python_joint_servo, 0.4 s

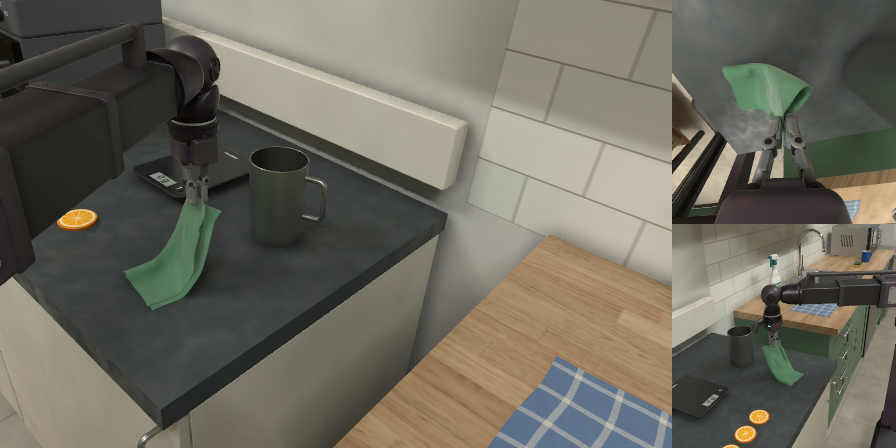R joints 61 119 112 0 -90 -50, 390 -624 993, -1 0 -100, -20 -98 0, 3. Torso joints 689. Camera -189 -206 1398, 51 -68 -53, -76 -65 9
arm.servo_j([1.070, 0.119, 0.112, -0.005, -1.575, -0.865])
arm.gripper.move(0.003)
torso.move(0.689)

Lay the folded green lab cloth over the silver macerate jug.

arm.gripper.move(0.006)
torso.move(0.723)
